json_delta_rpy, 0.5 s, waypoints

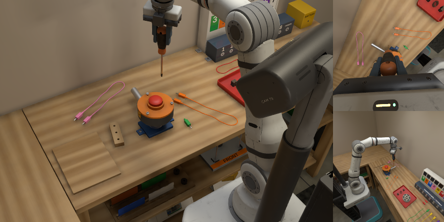R 588 4 1149, 1 -1 -100, -77 -64 0, 31. Base. Camera -334 593 1920, 59 -39 -71, -53 -84 2

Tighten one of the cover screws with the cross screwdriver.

{"arm": {"position": {"x": -30.8, "y": 61.7, "z": -11.2}, "rotation": {"roll": 0.6, "pitch": -0.3, "yaw": 14.0}, "grip": 0.20}, "base": {"forward": 0.1, "left": 0.0, "turn_left": 0.0}}
